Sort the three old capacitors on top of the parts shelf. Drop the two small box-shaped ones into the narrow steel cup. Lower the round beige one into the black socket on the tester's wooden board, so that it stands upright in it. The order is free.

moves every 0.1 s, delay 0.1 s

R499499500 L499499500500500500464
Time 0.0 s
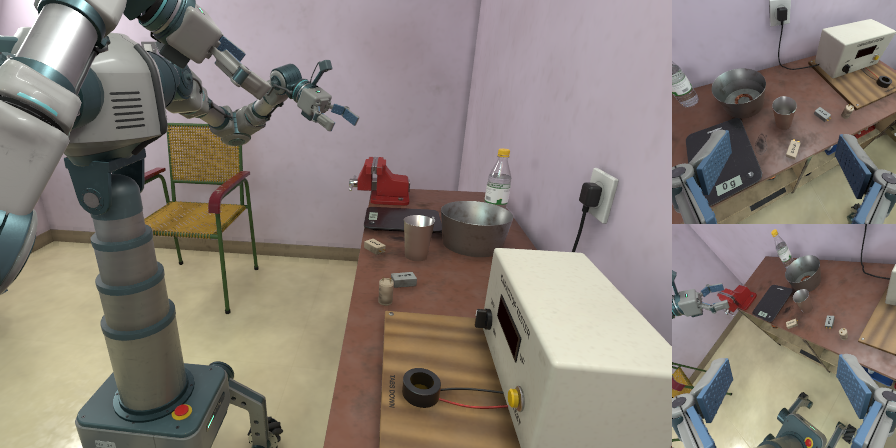C522 R469509417558554560546540420096e422536331 L507541516572546448441500419096e419557592

L500504498
L503512494502502501500
L508526489504504504500
L513540484507507507500
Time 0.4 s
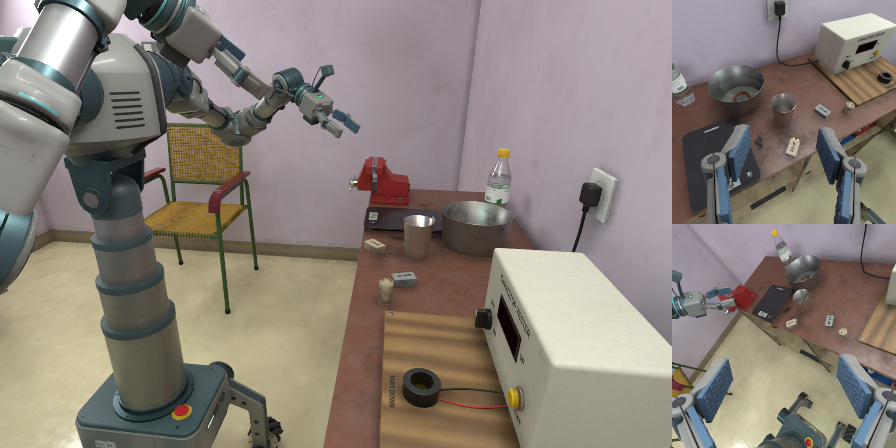C522 R469509418558555560545540420096e423536331 L509546514570548447440501420061e419558591

L515551480510510509500
L515556478512512511500
L514558478512512512500
L514559479512512512500
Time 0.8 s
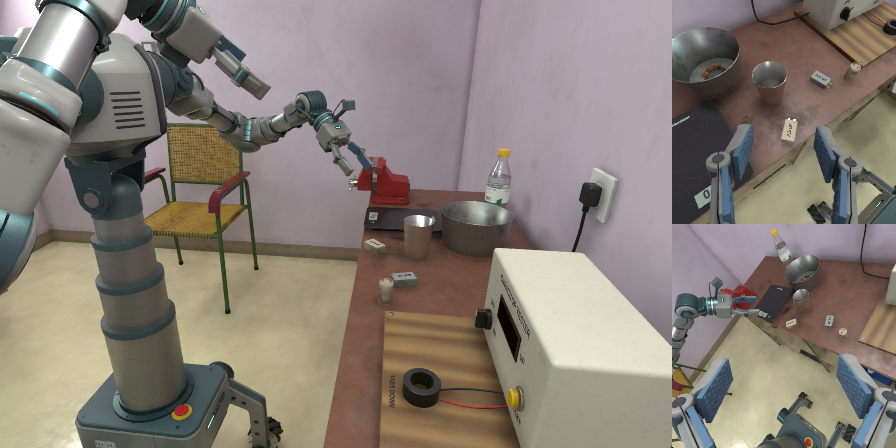C522 R469509418558555560545540420096e423536331 L516569505553565446428502431060e429561585

L512556481511511510500
L510550483509508508500
L507538487506505505500
R498498500 L505524491
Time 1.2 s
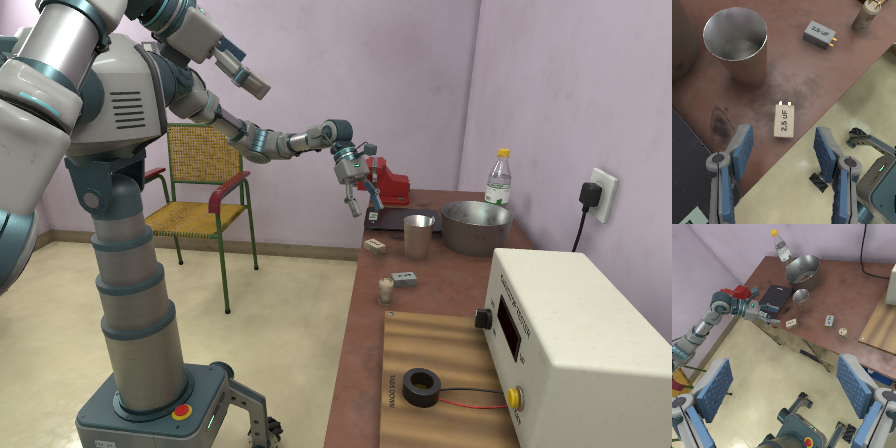C522 R469509417558555560545540420096e423536331 L522593497535579450419500442060e440567574

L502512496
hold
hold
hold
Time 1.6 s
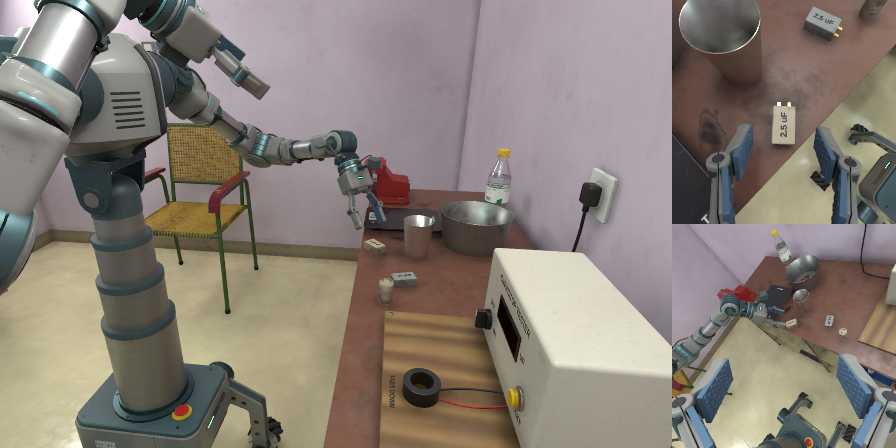C522 R469509417558555560546540420096e423536331 L523599496534580451418500443060e442570570

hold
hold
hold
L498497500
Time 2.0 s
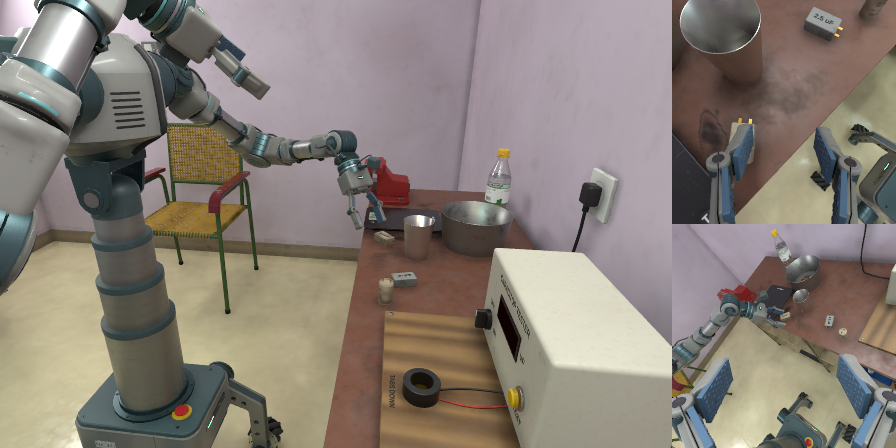C522 R469509417558555560546540420096e423536331 L523598496534580451418500443060e442570570

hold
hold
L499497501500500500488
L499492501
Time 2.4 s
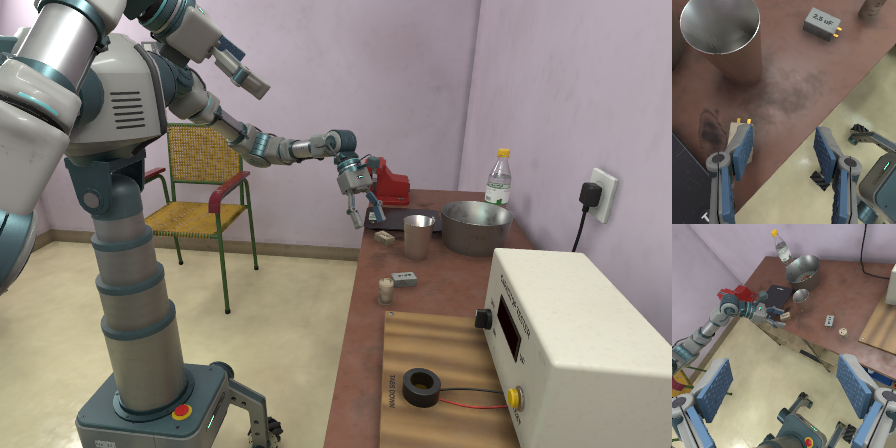C522 R469509417558555560546540420096e423536331 L523598496534580451418500443060e442570570

L500487502501501500500
L505488510503501502500
L510492520505501504500
L514500527507502505500
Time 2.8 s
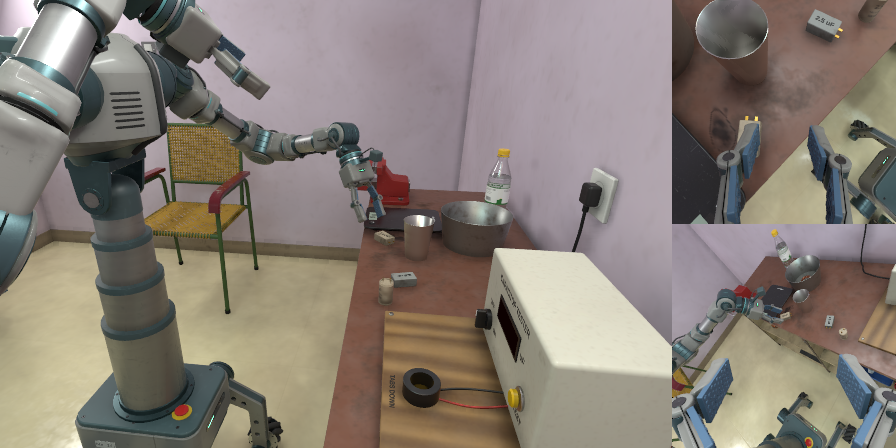C522 R469509417558554560546540420096e423536331 L525594499532582453418500443048e444567571

L515506529508502505500
L512508520506501503500
L506508510503501501500
L501505503
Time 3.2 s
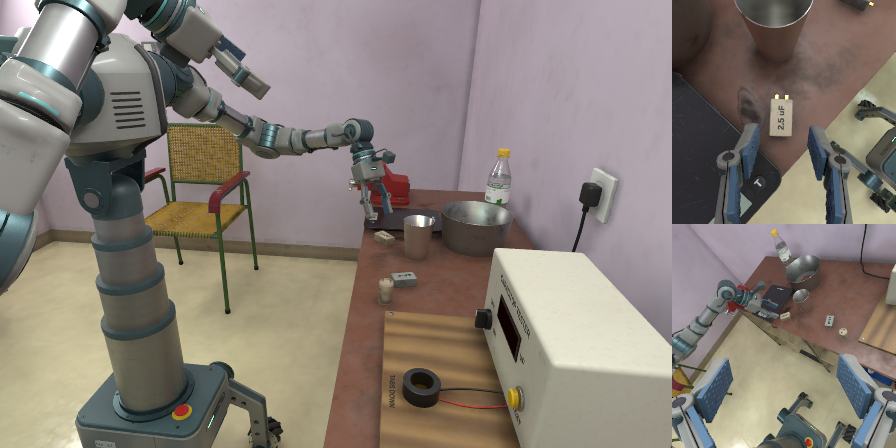C522 R469509417558555560545540420096e423536331 L530597509526588460416500446048e448563571

L500500501
hold
hold
L501503496
L503510492e504508488
